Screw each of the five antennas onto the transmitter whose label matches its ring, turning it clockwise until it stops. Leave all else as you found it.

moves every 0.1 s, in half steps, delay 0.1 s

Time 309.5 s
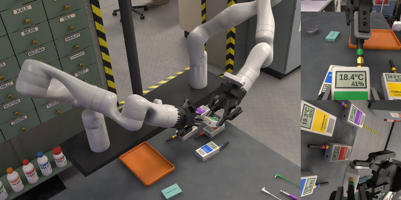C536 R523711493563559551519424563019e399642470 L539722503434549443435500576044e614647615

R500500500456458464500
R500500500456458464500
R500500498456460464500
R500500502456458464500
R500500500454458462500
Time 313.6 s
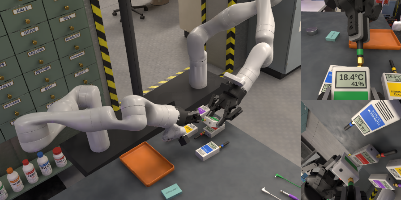C536 R523711493562558552422550537008e395670453 L539722503434549443435500576044e614647615

R500500500544542536500
R500500500544542536500
R500500500544542538500
R500500500544542538500
R500500500544544538500
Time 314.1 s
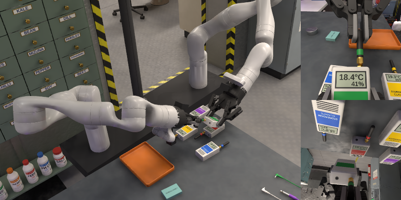C536 R523711493562558552437498578008e395658459 L539722503434549443435500576044e614647615

R500500500544544540500
R500500500544544540500
R502500500544542538500
R500500500544542536500
R500500500544542536500
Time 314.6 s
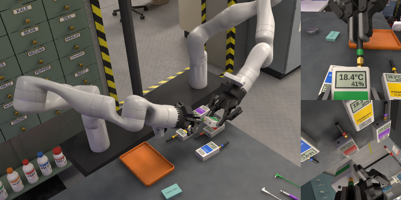C536 R523711493562558552483445582008e398646467 L539722503434549443435500576044e614647615

R500500500542542536500
R500500500542540536500
R500500500542540536500
R500500500540540536500e517472525
R500500500540538536500e517474525
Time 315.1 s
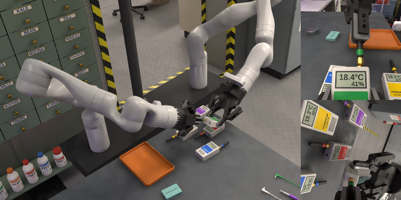C536 R523711493563558552534419548008e402638474 L539722503434549443435500576044e614647615

R500500500540538534500
R500500500540538534500
R500500500538538534500
R502500500538536532500
R500500500538536532500
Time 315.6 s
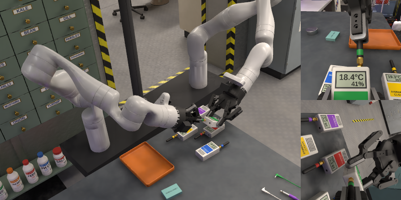C536 R523711493563558552569428497008e408631481 L539722503434549443435500576044e614647615

R500500500538536532500e530474533
R500500500538536532500e544466544
R500502500540538534500e552464550
R500500500540538536500e554468551
R500500500540538536500e554472549
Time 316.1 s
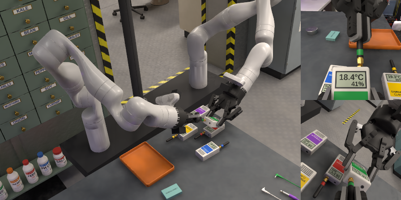C536 R523711493563558552577463448008e419623492 L539722503434549443435500576044e614647615

R500500500540540536500e554478545
R500500500540538534500e550484542
R500500500538536532500e548488536
R500500500538536532500e544492532
R500502500538536532500e541494528
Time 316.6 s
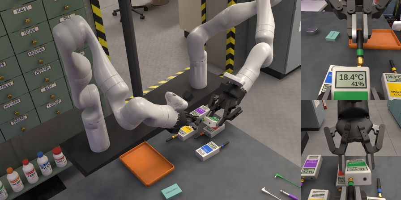C536 R523711493563558552556513418008e433619502 L539722503434549443435500576044e614647615

R500502498538534532500e541496526 L500500500500500502500
R500500500535534530500e541498526
R502500500535534530500e539500526
R500500500537534530500e541502524
R500502500537534530500e541504522
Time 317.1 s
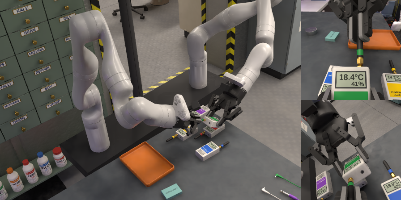C536 R523710493563558552517555418008e444619509 L539722503433548444436500576044e614647615

R500502500535534530500e541504522
R500502500535534530500e543506522
R500502500535534530500e543510520
R500500500535534530500e545512520
R502500500535534528500e541512518
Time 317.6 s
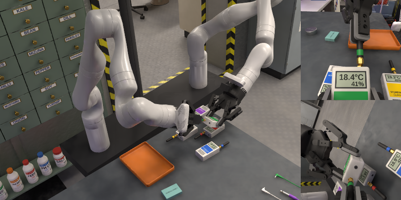C536 R523711493562559552473578444008e456621516 L539722503433548444436500577044e614647615

R502500500533532526500e526508509
R500500500529526523500
R498500500517514513500
Re492498494
R498500498
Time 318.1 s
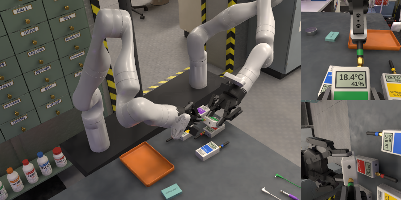C536 R523711493563558552448581472008e459622517 L539722503433548444436500577044e615648615

hold
hold
R500498500500500500516
hold
hold
hold
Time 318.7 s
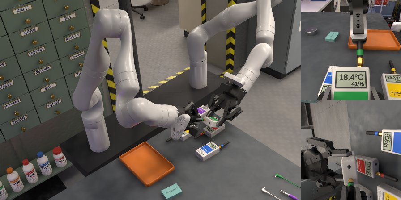C536 R523710493563558552448581472015e458621517 L539722503433548443435500576044e615648615

hold
R500502500
R498500498 L500500500
R494496494 L502502502
R487488489 L504504504
R475478479502500500500 L508506506
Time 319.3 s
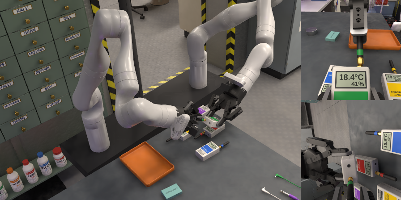C536 R522710493563558552448581472024e458622516 L539722503433548444435500576044e615648615

R469474475 L514510501502502496500
R477480481 L523514487505508488500
R492490492502498500500 L531512469509512480500
R498498498 L538514456513516473500
L540514452515520469500
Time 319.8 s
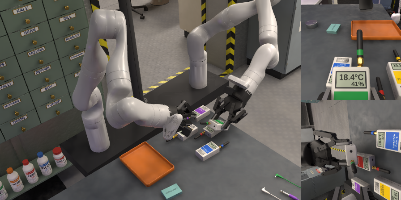C536 R517705488562558553448581473024e455621514 L545725501435556448439502579044e610645611

R500500500 L540514454515520469500
L536512458515516473500
L532514460513516475500
L532512462511516477500
L526514467511514481500
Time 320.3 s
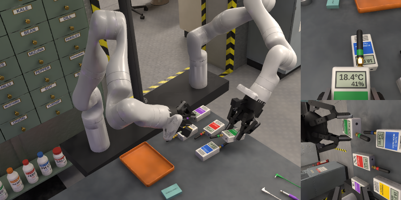C536 R516705488562558553448581473024e455621514 L556729488445578470457505590044e594650587

L523512471509512484500
L519514475509510486500
L517512477509510488500
L517514477507510488500
L515520481508510490500
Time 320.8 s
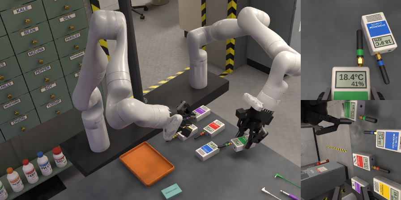C536 R516705488562558553448581473024e455621514 L563733481454587482467502594044e586664571

L509526486506506492500
L504532492504504496500
L500528496
L502522498
L502514500500500500520
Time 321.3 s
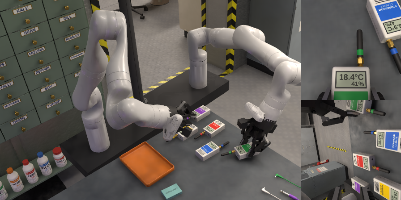C536 R516705488562558553448581473024e456621514 L565740478458590488472500596044e582673565

L502506500
hold
hold
hold
hold
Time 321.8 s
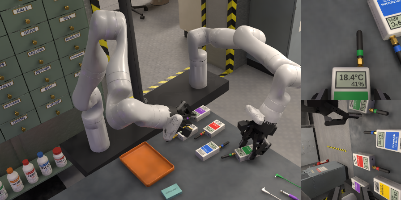C536 R516705488562558553448581473024e456621514 L565741478458590488472500596064e583673565

hold
hold
R496496498500500500540 L504490502
R492492492500500500540 L510476504
R481482483500500500540 L518460505
R471474477500500500540 L520452509
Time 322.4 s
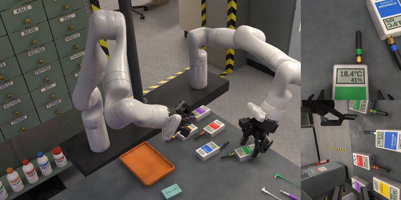C536 R514703486562558553448581473031e455621513 L567736479458590487472500596064e582673565

R469472473500500500540 L507456520500500500500
R475476477500500500540 L493456530500500500521
R485486487500500500528 L484446543
L481438555
R500500500 L479438555
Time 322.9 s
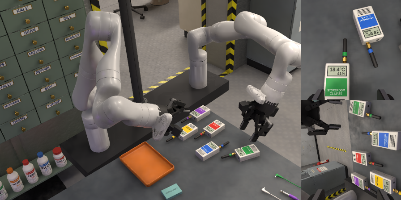C536 R509698481562558553448581473064e452621511 L565721488458590487472500596066e585656576

L482448547
L487468531
R500500500 L495484514
L498496504
hold
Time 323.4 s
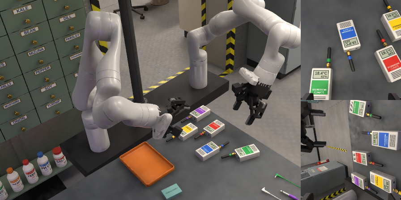C536 R509698481562558553448581473085e452621511 L563713496458590487471500596085e584647583

hold
hold
hold
hold
hold
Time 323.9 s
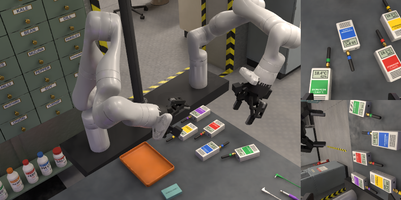C536 R509698481562558553448581473085e452621511 L563713496458590487472500596085e584647583

hold
hold
hold
hold
hold
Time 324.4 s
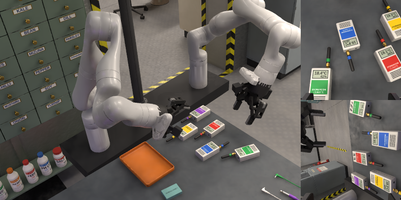C536 R509698481562558553448581473085e452621511 L563713496458590487472500596085e584647583

hold
hold
hold
hold
hold
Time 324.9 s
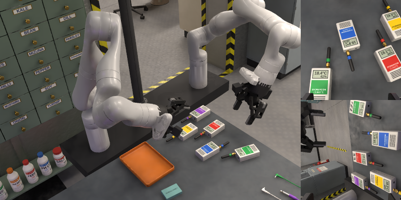C536 R509698481562558553448581473085e452621511 L563713496458590487472500596085e584647583

hold
hold
hold
hold
hold
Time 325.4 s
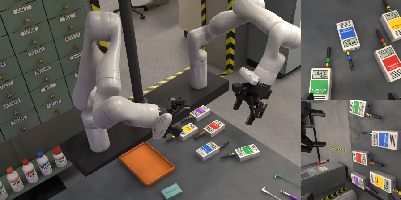C536 R509698481562558553448581473085e452621511 L563713496458590487472500596085e584647583

done
